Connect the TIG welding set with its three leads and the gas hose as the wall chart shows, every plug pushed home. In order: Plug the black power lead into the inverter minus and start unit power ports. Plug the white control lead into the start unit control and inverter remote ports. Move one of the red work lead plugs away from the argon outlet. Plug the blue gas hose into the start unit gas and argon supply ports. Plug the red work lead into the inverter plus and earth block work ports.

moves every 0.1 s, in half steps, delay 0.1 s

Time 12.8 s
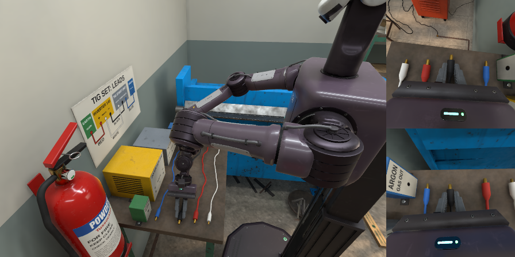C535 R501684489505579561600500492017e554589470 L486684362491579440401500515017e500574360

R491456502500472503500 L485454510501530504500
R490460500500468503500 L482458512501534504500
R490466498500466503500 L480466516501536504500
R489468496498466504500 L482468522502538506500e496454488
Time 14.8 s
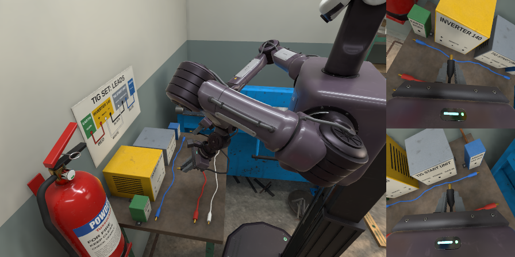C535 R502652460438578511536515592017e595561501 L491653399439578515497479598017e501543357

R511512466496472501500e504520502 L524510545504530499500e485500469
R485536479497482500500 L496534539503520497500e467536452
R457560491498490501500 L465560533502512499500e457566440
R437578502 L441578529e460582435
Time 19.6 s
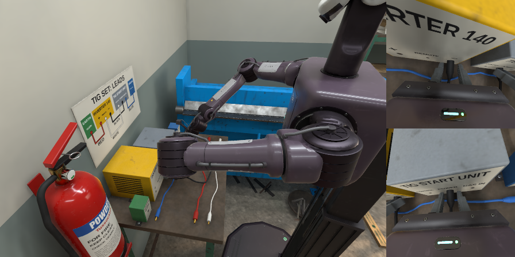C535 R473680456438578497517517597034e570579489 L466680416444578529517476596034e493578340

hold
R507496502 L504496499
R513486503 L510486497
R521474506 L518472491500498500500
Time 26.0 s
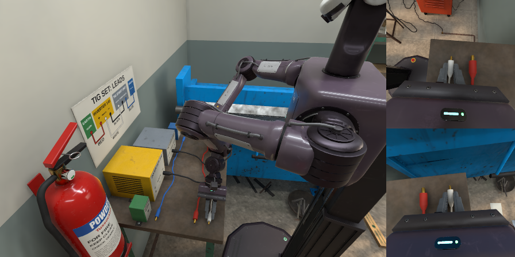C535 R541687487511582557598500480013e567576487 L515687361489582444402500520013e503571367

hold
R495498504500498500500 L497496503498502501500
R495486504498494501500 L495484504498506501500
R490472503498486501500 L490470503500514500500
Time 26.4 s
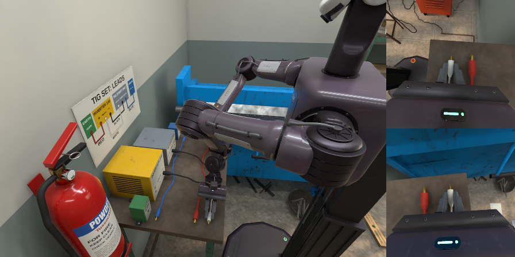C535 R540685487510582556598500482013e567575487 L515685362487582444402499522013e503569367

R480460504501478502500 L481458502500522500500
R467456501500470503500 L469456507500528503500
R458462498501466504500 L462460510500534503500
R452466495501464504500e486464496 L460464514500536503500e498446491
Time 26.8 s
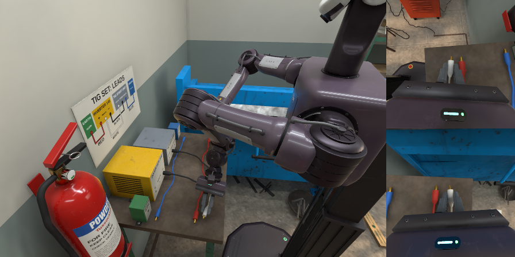C535 R534675486496582557600503504013e570568490 L509675362475582448409498542013e503560367

R450468492498464504500 L460468517501536504500
R450470486497464505500e501476504 L461468519503536503500
R452470479497462505500e516492510 L464468522503536503500
R454470475499462506500e517504512 L467470526503536503500
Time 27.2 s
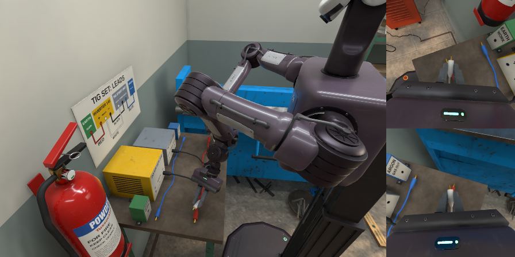C535 R524669483480582554596506528013e572563492 L502668365461582457422496562013e504552368

R457472476499464506500e512500508 L471472528503536503500
R459476471497464505500e512496506 L474474531504534505500
R460478466495462504500e515500506 L475476533503534503500
R463478463495462504500 L479476535504536502500e493464469
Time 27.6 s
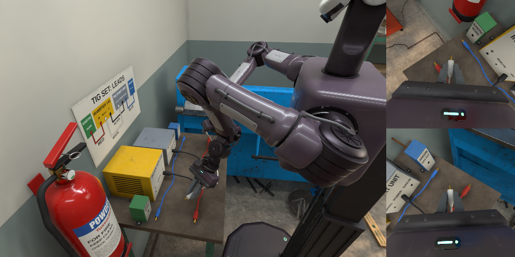C535 R515662476463581545584509553013e580562496 L496662371449581471441492581013e506544367

R464480459497462505500 L483478537504536502500e482476458
R471484454497462505500 L487480538504536502500e480482457
R474484452495462504500 L491482540504536502500e483480460
R478486454494462502500 L496484542504536502500e479486455
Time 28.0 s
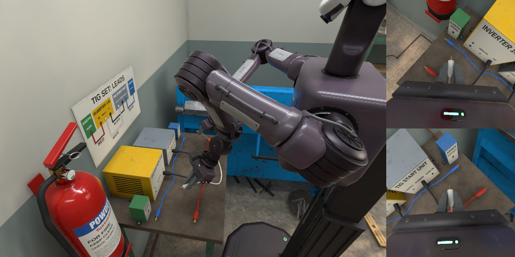C535 R508656465449581530565513574013e585560498 L493656378443581489466489593013e505539363

R483486450494462502500 L500486541504536502500e472494446
R487488446494464502500e500510500 L504486540503536500500e469498440
R490488446494464502500e500514500 L508488542504536499500e471500436
R493492447494464502500 L508492542506534501500e470502431
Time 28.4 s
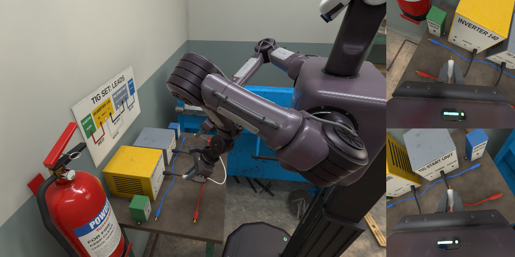C535 R504652452442581509539518590013e590560500 L493652388442581509496486599013e501538354

R493496447495466504500 L509496539504532499500e470510431
R482514458497472503500 L496512534503528500500e466526427
R464540475497480500500 L474538531503518500500e464552426
R447564489497490500500 L453562528502510499500e464570421
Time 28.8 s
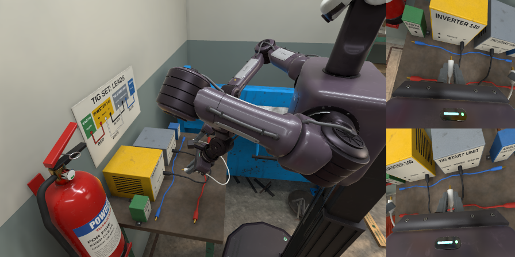C535 R500655442440580495519520596013e586562498 L492655395445580523515483597013e495546344

R436576498 L439576523e469584420
R432582501 L435582519e478586425
R433582503500500500500 L434582517e489584432
R440570505 L441572517e495570443
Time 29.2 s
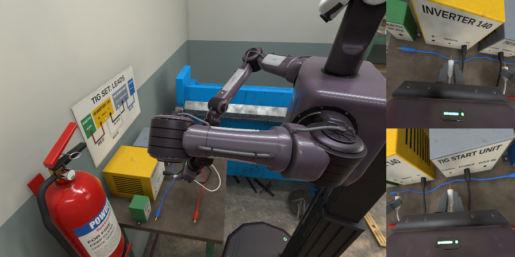C535 R487669441440580493517521596013e575568493 L480669399446581524517483597013e491561335

R448552506 L450554515e501552453
R462534507 L463534512e500524469
R479520506 L479518506e500504477
R491508505 L492506506
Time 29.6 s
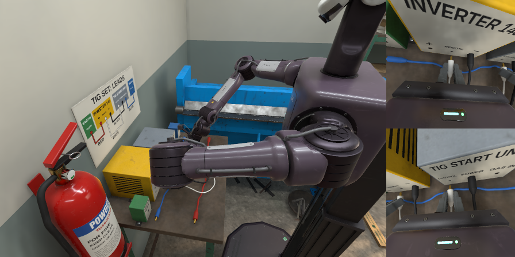C535 R477679442440580493517521596013e566576486 L470680400446581524517483597013e491574330

hold
L500504503
hold
hold
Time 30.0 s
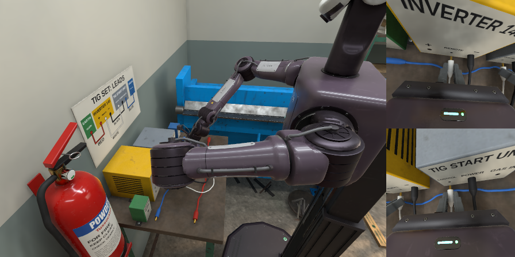C535 R476680441440580493517521596013e565576485 L470680401446581524517483597013e491574330

R498504504
hold
hold
hold
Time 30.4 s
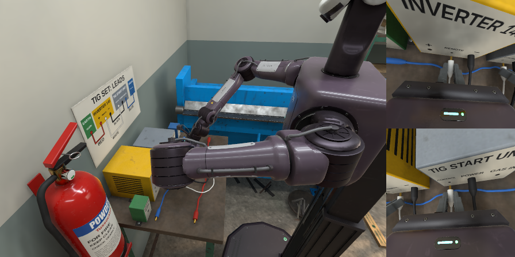C535 R476680442440580494517521596013e565576485 L469680401446581524517482597013e491574330

hold
hold
R497504503 L497500505499500498500
R493504503499498498500 L492500506497500497500
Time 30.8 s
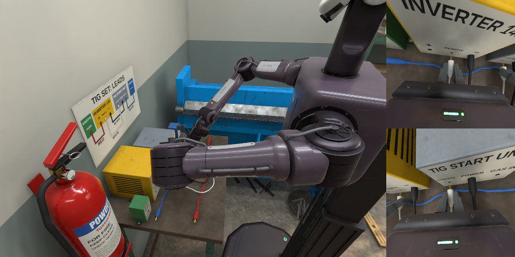C535 R476680442440580494517521596013e565576485 L469680401446581524517483597013e491574330

R488504504 L488500507
R487502506 L487502506
R485504504 L487502506
R485504504 L487504506
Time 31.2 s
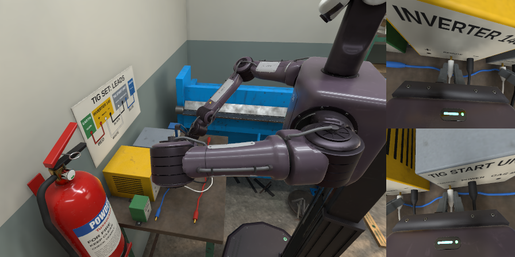C535 R474680442441580493517521596013e564576485 L467679401447582523517483597013e491573330

R487502506 L485502507
R482502507 L482502507
R476502509 L476502509501500502500
R473502509 L472500510
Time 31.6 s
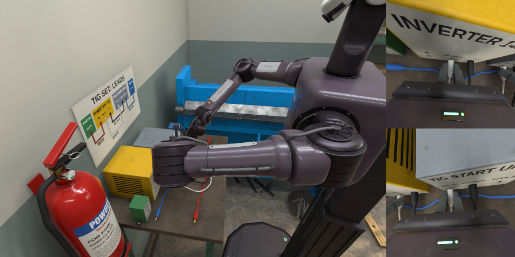C535 R472680442442581492516521596013e562577483 L465679401448582523517483597013e491573330

R471502508501502504500 L469500510
R469502510 L468500511502498506500
hold
hold
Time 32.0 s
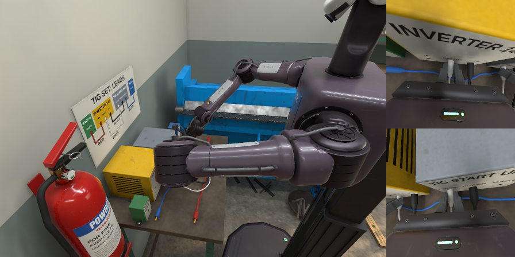C535 R471680442442581493517521596013e562578482 L464679402448582523517483597013e491574330

R482502507 L481500508
R487502506500502503500 L488502507
R491504505 L491502508501498502500
R495504504 L494502505
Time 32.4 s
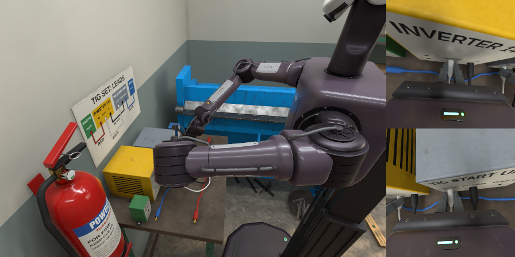C535 R471680442441581493517521596013e562577482 L464679402448582523517483597013e491574330

R497504503 L497504505
R497504503500500500500 L497504505
hold
hold
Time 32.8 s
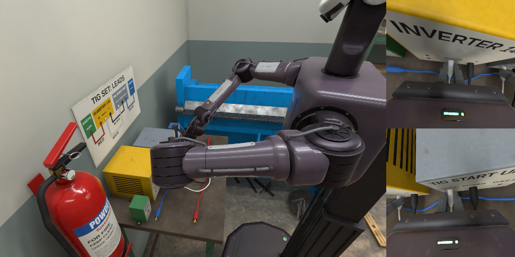C535 R471680442441581493517520596013e562577483 L464679402447582523516483597013e491574330

R495504504498500501525
hold
hold
hold
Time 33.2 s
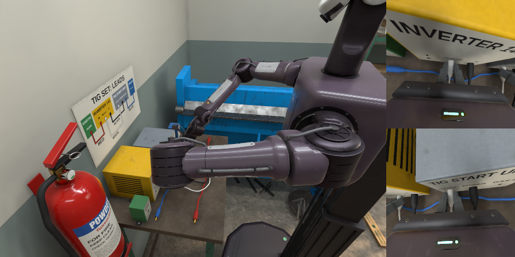C535 R471680442441581493517521596013e562577483 L464679402447582523516483597013e491574330

hold
hold
R501504502
R508494504
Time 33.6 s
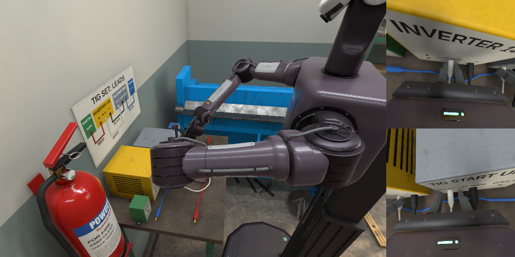C535 R471680443441580493517521596038e562577483 L464679402447582523516483597013e491574330

R515482506
R524468511500502500500
R531460519502506499500
R525470531502516499500
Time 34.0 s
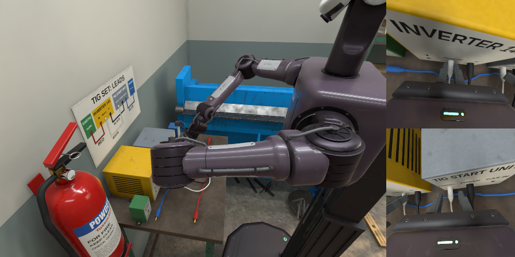C535 R476672444441581495519520596038e567572488 L464679402447582523516483597013e491574330

R517484543502526499500
R510496551504532499500
R507502556504534499500
R513506557503536497500e483498488
